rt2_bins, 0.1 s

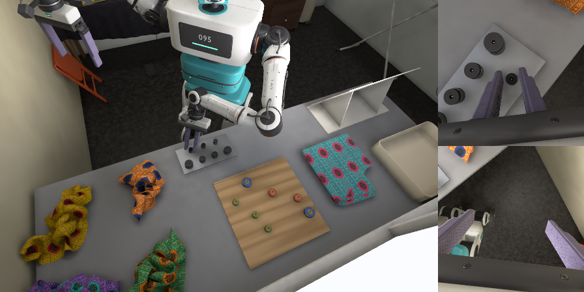R 385 -356 424, 0 0 -100, 0 -100 0, 128. L 376 16 40, 40 -1 -91, -3 -100 0, 29. Base. Camera 858 283 954, -50 -14 -85, -34 94 5

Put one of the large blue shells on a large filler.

0 128 128 128 128 128 128 0 128 130 135 128 128 128 197 128 128 128
